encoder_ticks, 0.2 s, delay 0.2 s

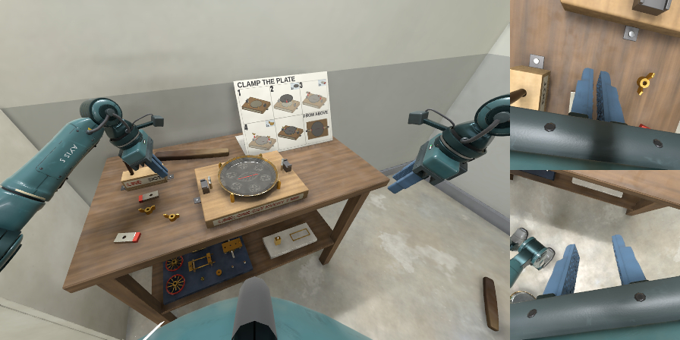R joints 54 75 -42 109 -89 86 -19, 442 -348 156, 23 24 -94, 76 -65 1, 40. L joints 55 43 -36 84 -106 98 -44, 541 276 104, 11 -31 -94, -94 -34 0, 7. Torso joints 305. Base. Head 0 41. Camera 114 -1 481, 76 0 -66, 0 -100 0
2658,2904,1573,3292,1040,3030,1830,40,2670,2541,1633,2999,846,3165,1545,7,305,0,0,2048,2047,2514

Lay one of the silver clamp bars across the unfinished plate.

2658,2904,1573,3291,1041,3030,1830,40,2617,2626,1665,2967,883,3130,1457,42,305,0,0,2048,2046,2514
